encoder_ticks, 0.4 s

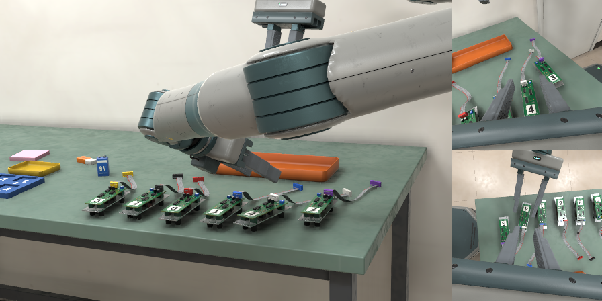R joints 93 11 -80 81 -84 82 -17, 657 92 243, 3 33 -94, 100 -7 1, 30. L joints 77 45 -92 75 144 -65 88, 654 165 104, -14 -83 -53, -98 19 -3, 54. Torso joints 667. Camera 44 1191 446, 54 -81 -24, -84 -54 -4
3104,2178,1134,2965,1089,2977,1860,30,2921,2557,1005,2896,3685,1304,3044,54,667

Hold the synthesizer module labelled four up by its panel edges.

3103,2174,1134,2969,1084,2966,1904,30,2856,2534,1037,2903,3670,1366,3063,54,666
